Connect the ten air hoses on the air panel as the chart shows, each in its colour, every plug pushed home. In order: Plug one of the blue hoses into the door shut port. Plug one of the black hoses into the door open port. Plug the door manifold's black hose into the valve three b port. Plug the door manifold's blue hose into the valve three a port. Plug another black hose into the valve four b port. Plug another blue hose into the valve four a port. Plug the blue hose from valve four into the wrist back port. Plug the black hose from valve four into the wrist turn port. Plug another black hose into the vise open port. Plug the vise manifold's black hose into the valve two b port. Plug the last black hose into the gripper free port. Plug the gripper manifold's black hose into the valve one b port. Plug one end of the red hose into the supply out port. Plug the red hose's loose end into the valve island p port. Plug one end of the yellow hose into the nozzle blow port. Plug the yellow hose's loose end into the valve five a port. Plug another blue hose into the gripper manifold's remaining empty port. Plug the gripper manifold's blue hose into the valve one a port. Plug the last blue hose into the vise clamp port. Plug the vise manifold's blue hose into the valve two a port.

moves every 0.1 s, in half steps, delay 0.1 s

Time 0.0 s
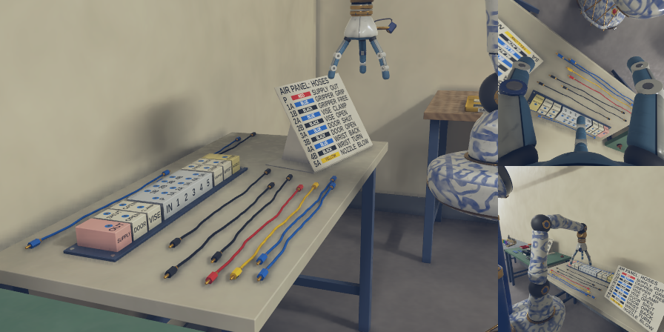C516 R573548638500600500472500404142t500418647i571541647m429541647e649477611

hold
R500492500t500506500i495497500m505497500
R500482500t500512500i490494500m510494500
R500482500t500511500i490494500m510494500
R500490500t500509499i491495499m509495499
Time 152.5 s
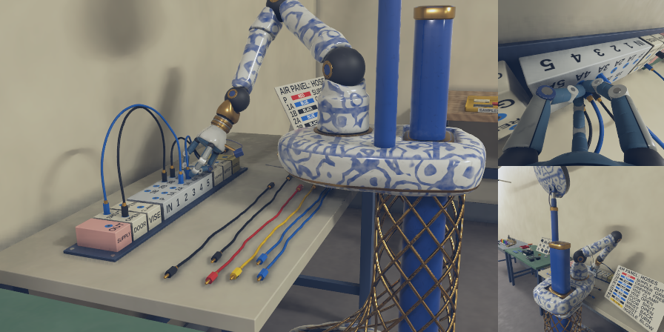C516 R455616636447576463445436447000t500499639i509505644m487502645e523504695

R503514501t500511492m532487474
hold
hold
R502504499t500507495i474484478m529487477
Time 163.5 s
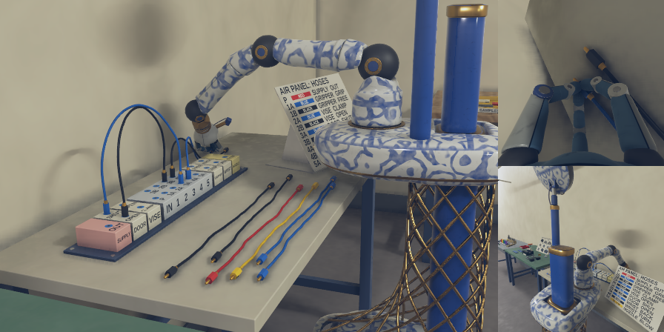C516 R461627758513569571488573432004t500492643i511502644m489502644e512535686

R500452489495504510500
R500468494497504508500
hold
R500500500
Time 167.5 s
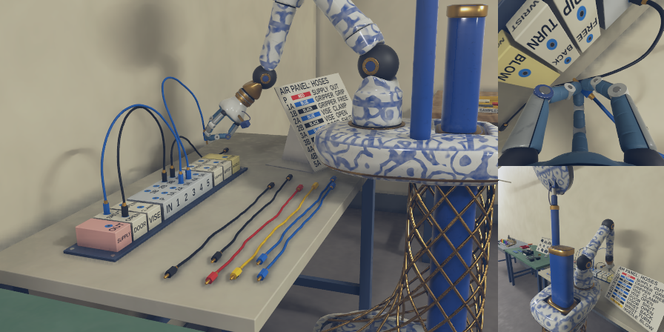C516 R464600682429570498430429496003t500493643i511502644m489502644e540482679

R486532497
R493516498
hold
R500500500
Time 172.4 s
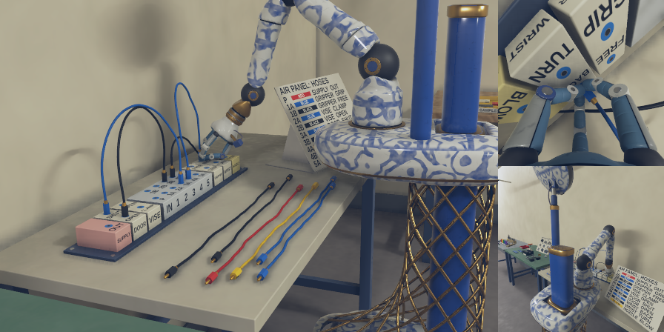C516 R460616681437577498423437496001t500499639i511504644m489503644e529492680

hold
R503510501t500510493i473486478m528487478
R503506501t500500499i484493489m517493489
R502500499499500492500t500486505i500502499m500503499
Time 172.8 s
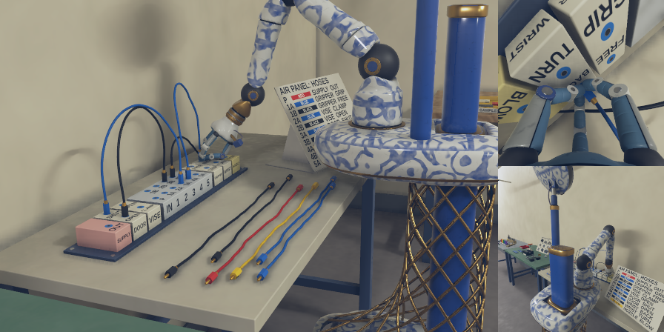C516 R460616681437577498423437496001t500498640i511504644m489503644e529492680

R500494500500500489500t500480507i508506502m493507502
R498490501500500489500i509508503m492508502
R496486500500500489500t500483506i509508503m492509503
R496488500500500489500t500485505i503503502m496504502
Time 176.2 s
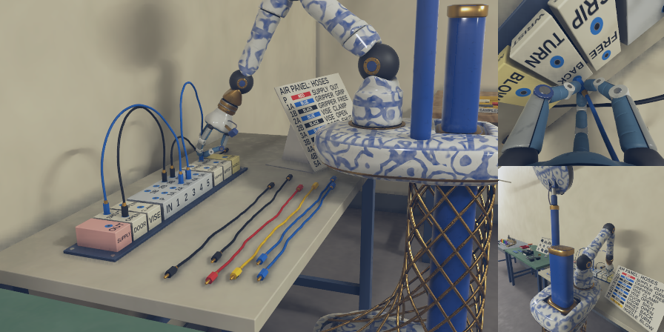C516 R459612681449586498414449496008t500492644i511508646m489508646e532489680

R504518500
R504514500499500496500
hold
hold
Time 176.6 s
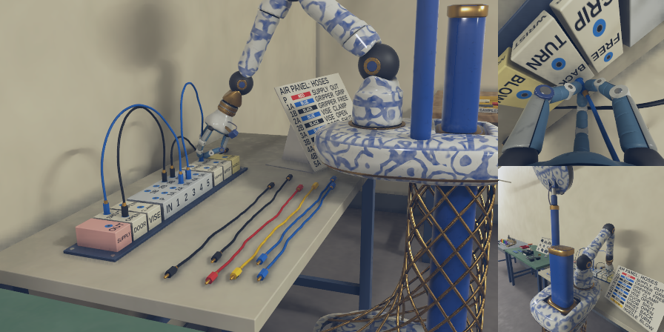C516 R459613681450586498414450496008t500493644i511509646m489509646e532489680

R503508501t500513491i477485484m522485484
R503500501t500505498i492495496m508495496
R504492500t500499500i500501500m500501500
R506484500i500501500m499501500
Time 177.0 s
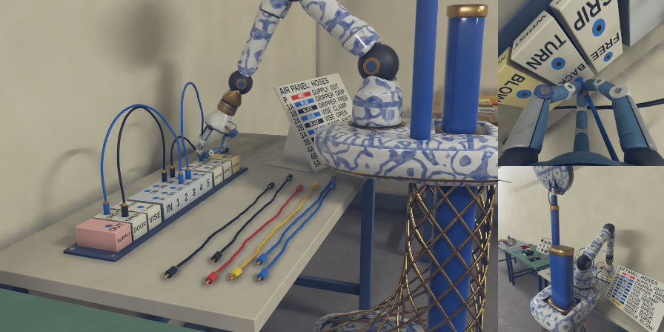C516 R459613681450587498413450496009t500492644i512508646m488509646e532489681

R513476499t500498499i500501499
R520474501499500498500t500498500i501501499m499501499
R527474502500500496500t500493501i503501500m497501500
R533474502501500491500t500493502i503500500
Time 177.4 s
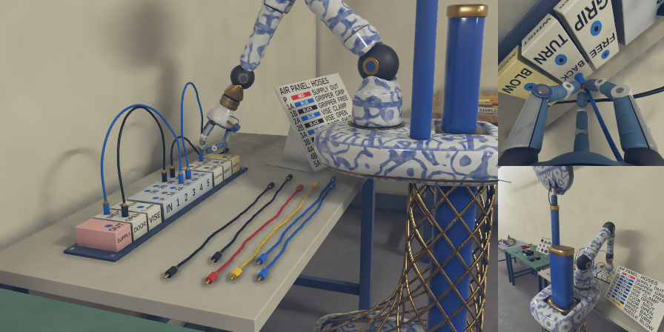C516 R462608681451587498413451496012t500490644i513510646m487510646e536485681

R533470502500500483500t500493502i503500501m497500501
R532470505501498476500
R525472509505496474500t500497501
R520476513509494473500
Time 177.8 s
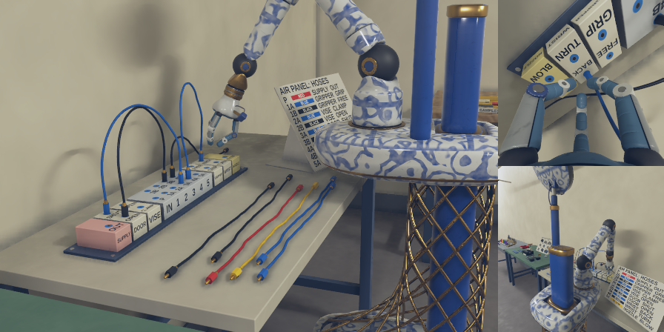C516 R469602682461592498408461495021t500482646i516510647m484510646e543480682

R513484523513488478500
R508494536518482480500
R504500543521478483500
R500502545522476485500
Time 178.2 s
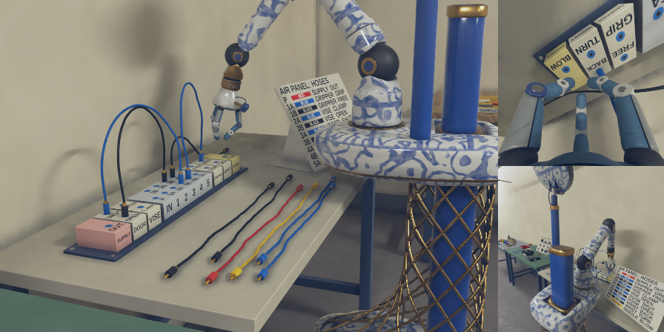C516 R473599687477597505404478484023t500481646i517510647m483510647e544480681

R500504545522476485500
R499504548523476482500
R499504548523476482500
R499506546521474483500
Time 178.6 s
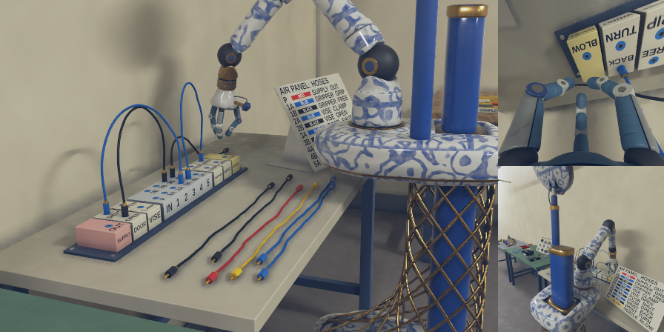C516 R474599698487598517407494464023t500481646i517510647m483510647e540482680

R497508546521476481500
R494510545520476479500
R492512544520476479500
R492512544520476479500
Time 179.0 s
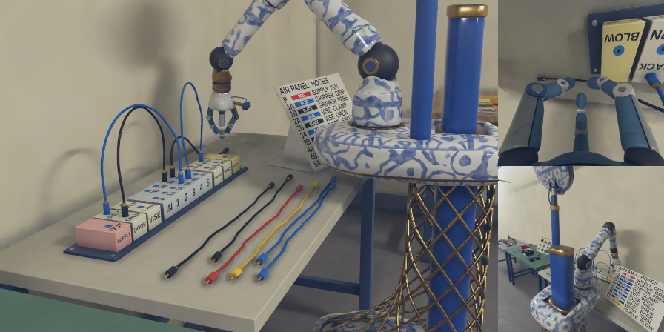C516 R473601708497595530416514448023t500481646i517510647m483510647e535487681

R490512545520476479500
R490512545517476478500
R492512544516478476500
R492512546516478476500
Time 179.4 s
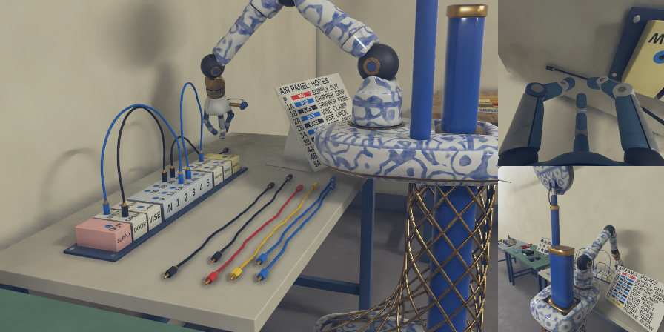C516 R472604719505590543430534437023t500481646i517510647m483510647e528494681

R492514544516478476500
R492514544516478474500
R492514546515478473500
R492514544515480473500
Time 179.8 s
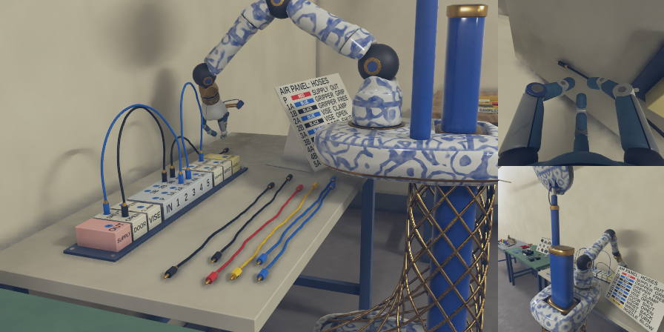C516 R470606729514583554450553432023t500481646i517510647m483510647e522502682

R491516542514482475500
R492520540512482476500e480550508
R496528534510486481500
R500536528506492489500
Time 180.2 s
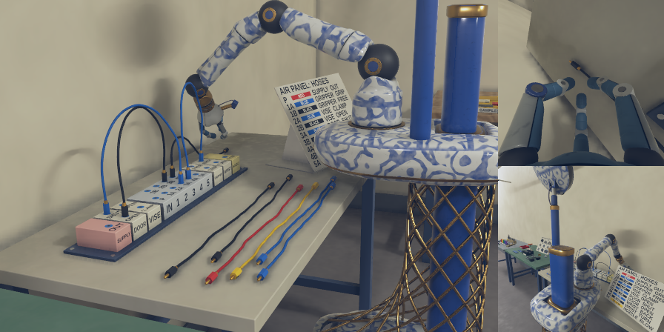C516 R469609739522574564471567432023t500481646i517510647m483510647e517513683

R500538517504496494500
R502534510
R502520506
R501506502
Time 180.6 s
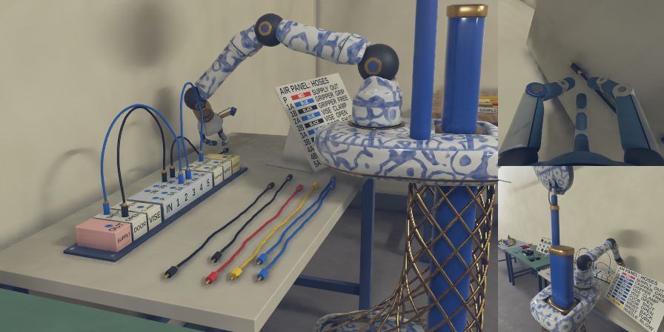C516 R469617743524570567478571433023t500481646i517510647m483510647e514521684

hold
hold
R504506522500498500500
R510514543501496502500
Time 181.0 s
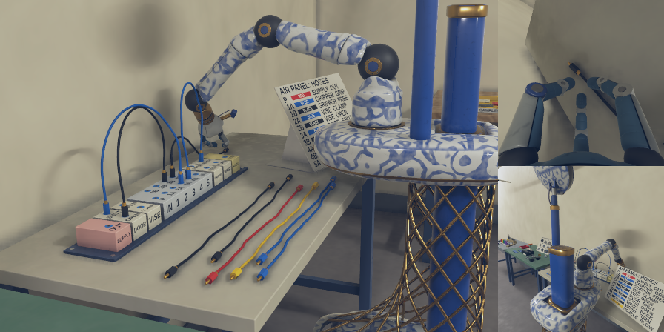C516 R469618744523570567478571433023t500481646i517510647m483510647e514522684

R512516553499496503500
R512516551499496503500
R511518545
R508520538
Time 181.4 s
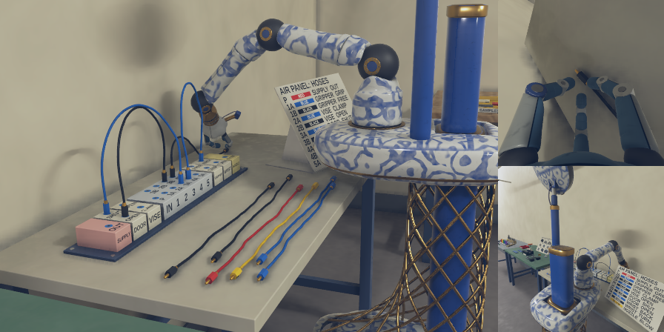C516 R471622755521571567479570432023t500481646i517510647m483510647e516525689

R505524524500498500500
R503524512
R502524506
R501522502
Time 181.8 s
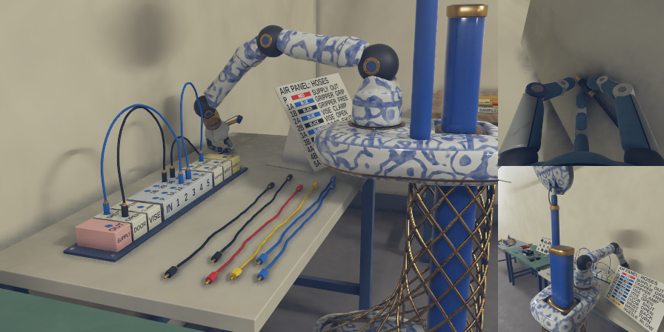C516 R472627759520571567480570432023t500481646i517510647m484510647e516530691

hold
R502512499m498503501
R503510501i501505501m498505501
Ri501506501m498506502
Rt500502500i498504501m501504502
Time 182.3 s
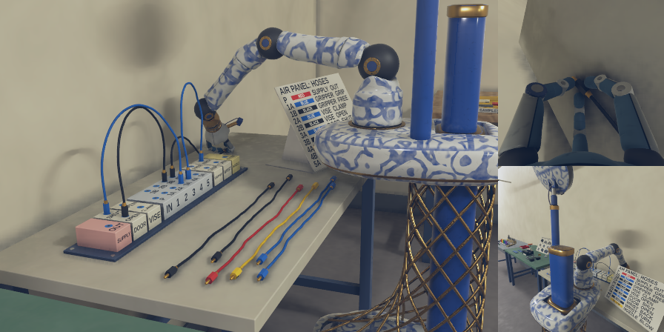C516 R472628759520571568480571432020t500481646i516505645m484506645e516531691

Rt500504501i497502502m502503502
Rm503502502
Rt500505500i496502501m504502501
Rt500503499i497502500m503503500
Rt500509495i488497494m512498494
Rt500517490i478492486m521492486
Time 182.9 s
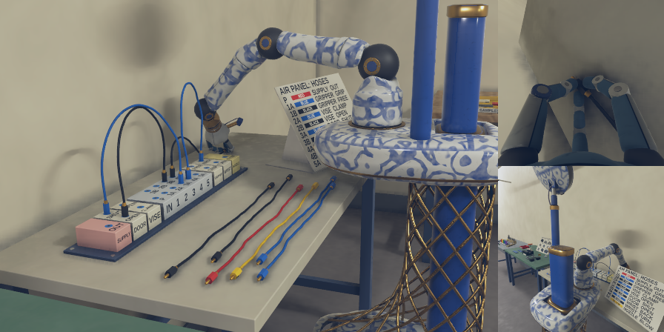C516 R472628759520571568480571432013t500486647i514504646m486504646e516531691

Rt500520487i473489480m527489481
hold
Rt500514492i478493486m523492486
Rt500515491i477492484m523492484
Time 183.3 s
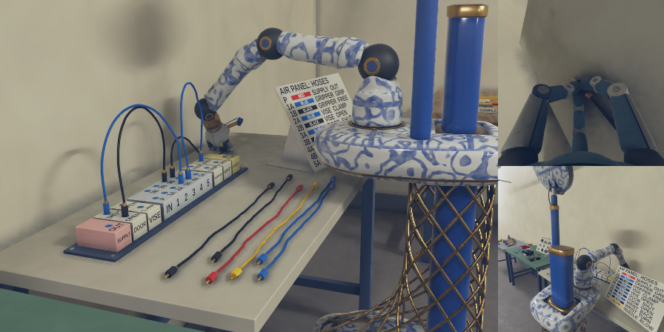C516 R472628760520570568480571433004t500491643i511501643m489501643e516531691

Rt500515491i476492484m524491484
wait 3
R502504499
R502502499
R499500498
R499496498
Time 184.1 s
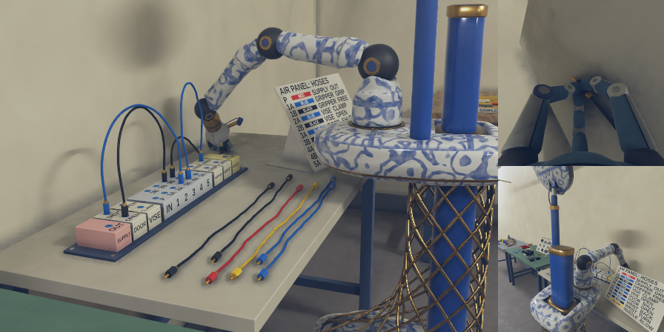C516 R472628760520571568480571432004t500493642i511501644m489502644e516531691

R499480498
R499460496501500502500
R493444488501502504500
R487436477500506506500
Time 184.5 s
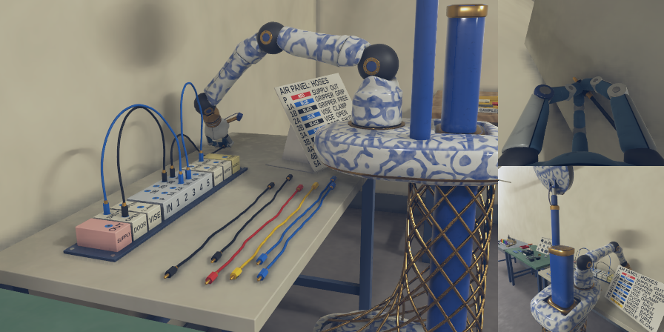C516 R472622759519571568479571432002t500495642i511502644m489502644e516527691

R479428463502508510500e509446484
R476428456503510514500
R481454469
R493484488
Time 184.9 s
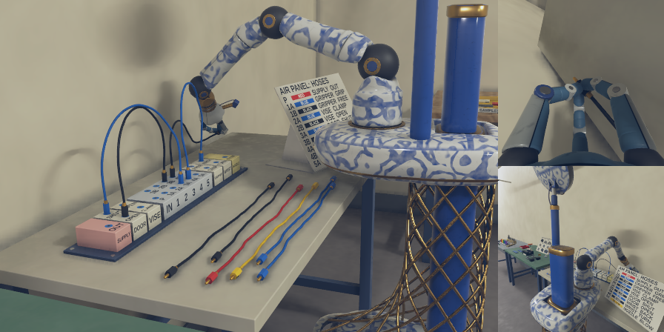C516 R467608751517571568470570435002t500495642i511502644m489502644e518516687

hold
hold
hold
hold
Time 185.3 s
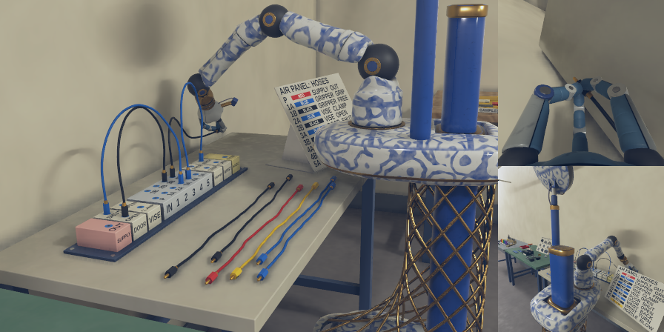C516 R467607751518571568470570435002t500495642i511502644m489502644e518515686

hold
hold
R484466476501506508500
R470434452502512516500
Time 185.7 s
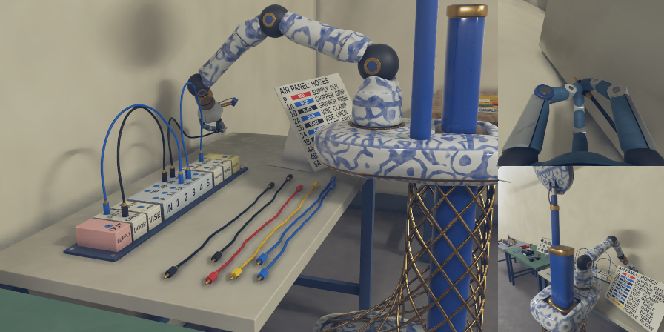C516 R467607750518571568469570435002t500495642i511502644m489502644e518515686

R466418440503512518500
R467420442502512516500
R465424443502514516500
R467424442503514518500
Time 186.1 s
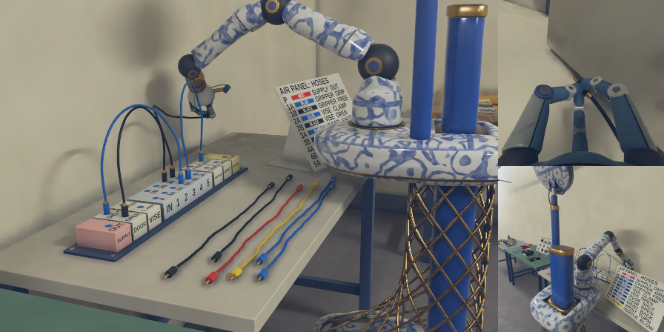C516 R459589738514572568453565440002t500495641i511502644m489502644e519505679

R467424438502516521500
R467426433502518523500
R469432433503518525500
R470432428502520527500
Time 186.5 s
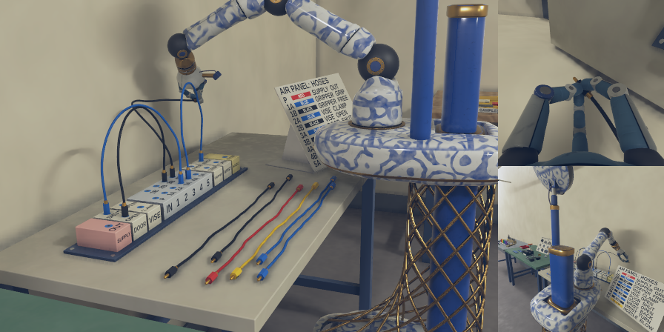C516 R452573724510573568436557448002t500495641i511502644m489502644e520498671

R471432427503522529500e505482468
R471432426501522530500
R471434427501522530500
R471434426501522530500
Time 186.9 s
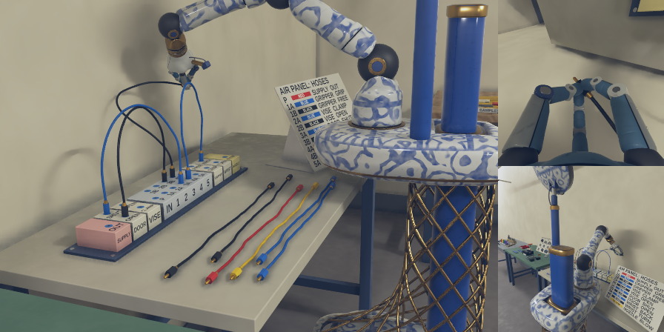C516 R446560709505574567420544459002t500495641i511502644m489502644e521494664

R471434426501522530500
R471436427501522530500
R479440429500522528500
R491448428498522529500
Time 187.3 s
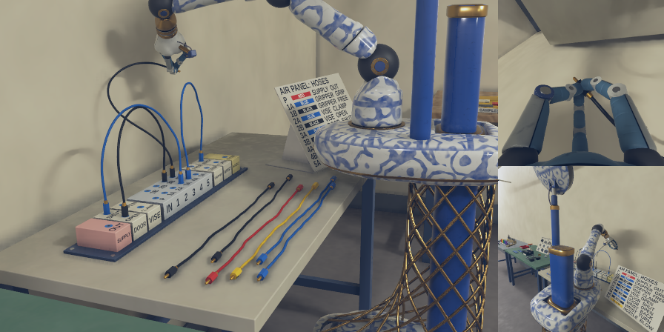C516 R439544691499574567405521476002t500495641i511502644m489502644e521493655

R516460431499522530500
R543474434499522530500
R562488435497522531500
R573496435496524529500
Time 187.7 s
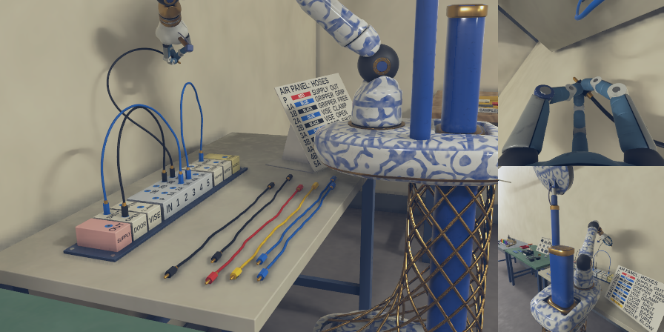C516 R444537676493574567400498492002t500495641i511502644m489502644e527486648

R581498434496524529500
R580498436495524530500
R579500439494524528500
R578506441494524528500
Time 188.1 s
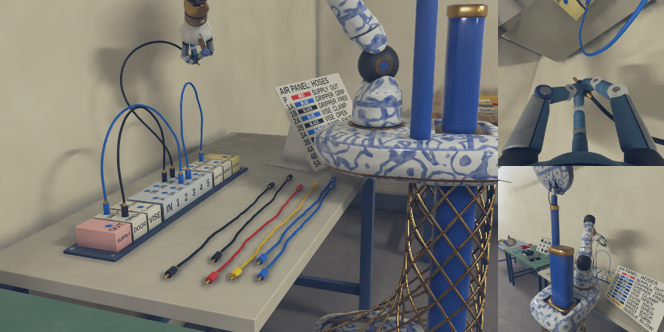C516 R461537662487573567404475509002t500495641i511502644m489502644e543473643

R567518452492524529500
R553532466492524529500
R535554486492522529500
R521570505492522529500
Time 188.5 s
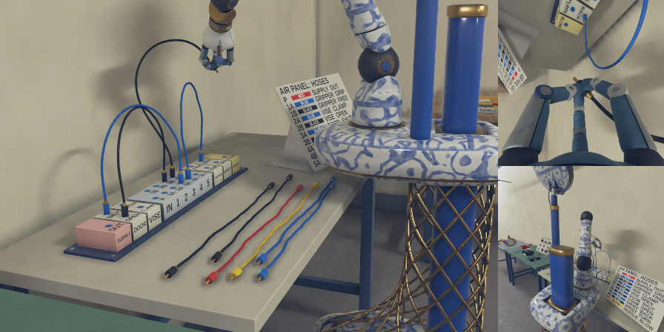C516 R474542653482573566415455526002t500496641i511502644m489502644e554467640

R514582514492524529500
R511586517492524529500e479508502
R509588518490522530500
R510588520488522530500
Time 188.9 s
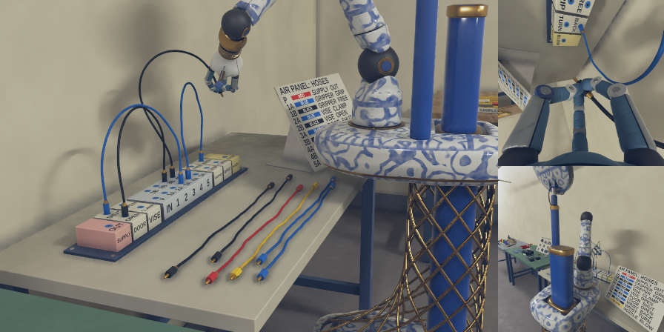C516 R477560656477571566433439542002t500496641i511502644m489502644e553468640

R509584518490520530500
R509586518490520530500
R509588518489520528500
R507586517491518525500
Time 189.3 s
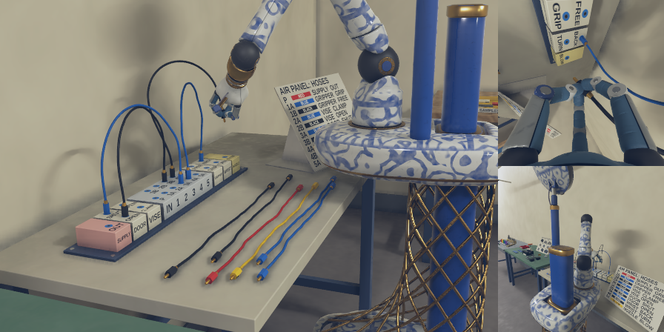C516 R478579660472570565455430556002t500496641i511502644m489502644e545472638

R501582514493512520500
R494580511496506512500
R489574515498504505500
R483562522
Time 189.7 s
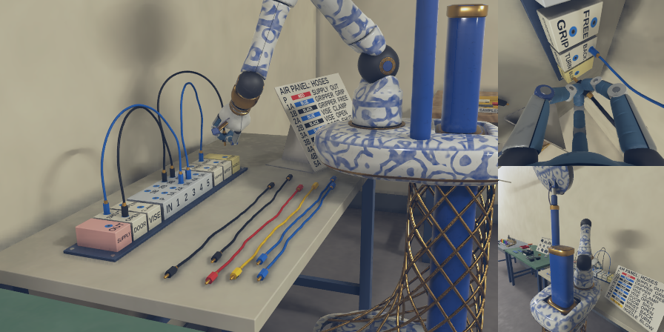C516 R478598663469569565469428562002t500496641i511502644m489502644e534481633

R480546531
R479530538
R480518538
R486510529
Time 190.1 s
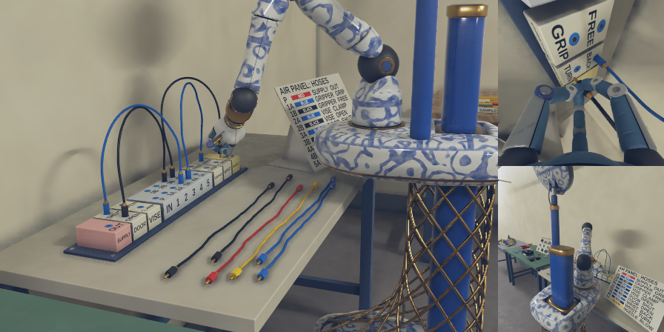C516 R473607670469569565470428562002t500496641i511502644m489502644e526489633

R491502516
R498500505
hold
hold
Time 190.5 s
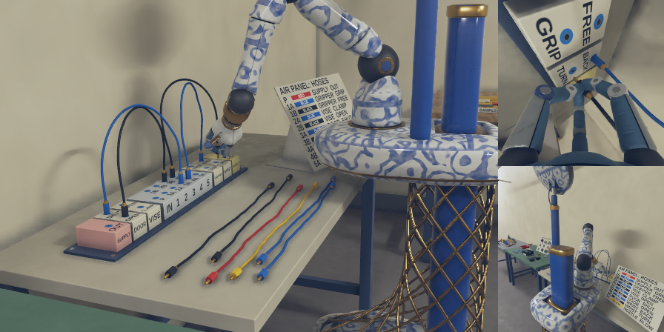C516 R472608673469569565470428562002t500496641i511502644m489502644e524490635

hold
R496504501
R493508503501500502500
R493510505503500501500e489512504
R493510505
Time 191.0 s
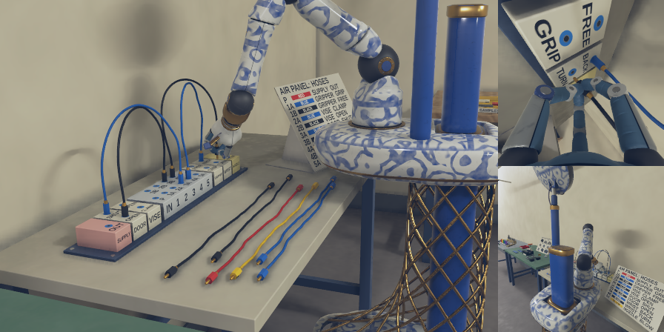C516 R471608673469569565470428562002t500496641i511502644m489502644e523491635

R494508502
R498508501
R502506499
R500506500
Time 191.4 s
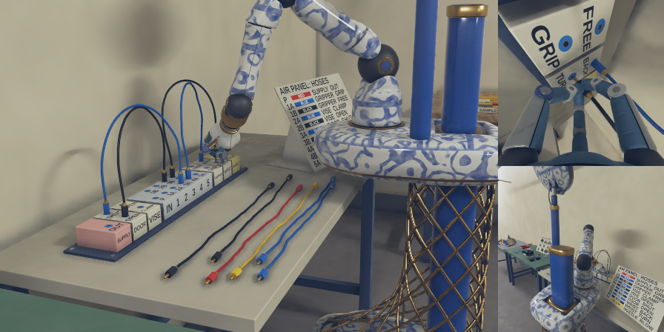C516 R470611674469569566470427562002t500496641i511502644m489502644e521493636

R500508500
R500510500
hold
Rt500508495i476489482m524489482
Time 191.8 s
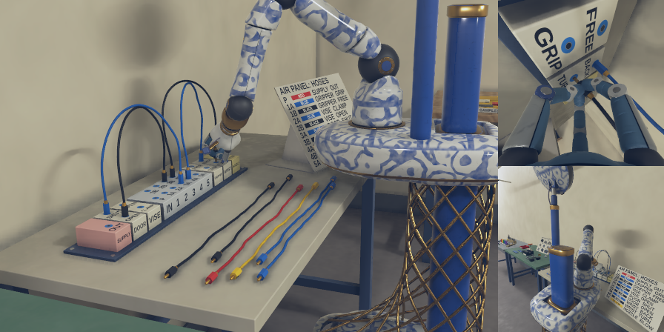C516 R470611674468568566470427561001t500498640i511503645m489503645e521494635

hold
hold
R501498502
R501490502
R501490502500500500500
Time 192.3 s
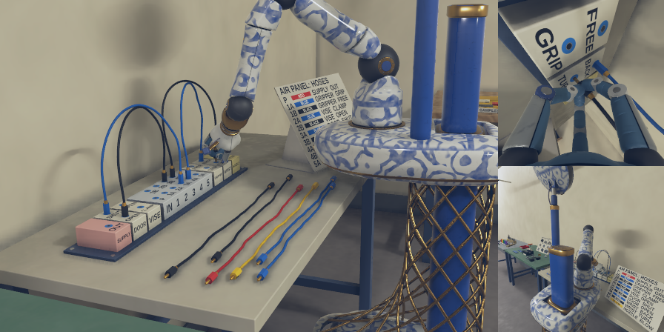C516 R470611674468568566470427561001t500498640i511503644m489503645e521494635

R500494500
hold
hold
hold
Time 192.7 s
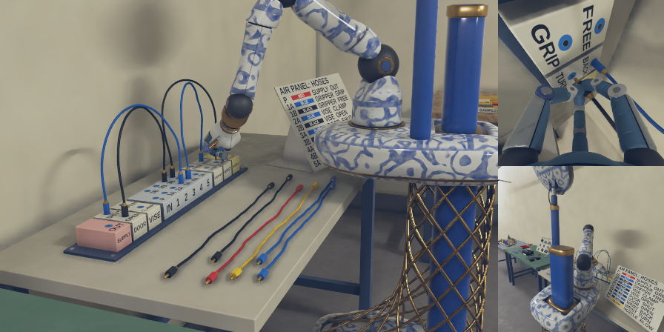C516 R470610674468568566470427561001t500498640i511503645m489503645e522493635

R500500496497500499500
R500500494
R500502496497500499500
R499504498
R500506500
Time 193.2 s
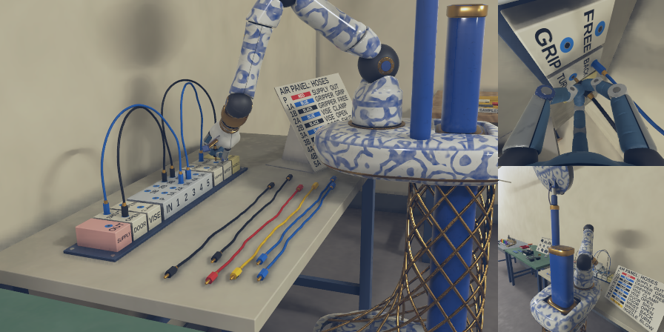C516 R470610673469569565469428562001t500498640i511503645m489503645e522492636

R500508500
R500508500
R500506500
R500504500
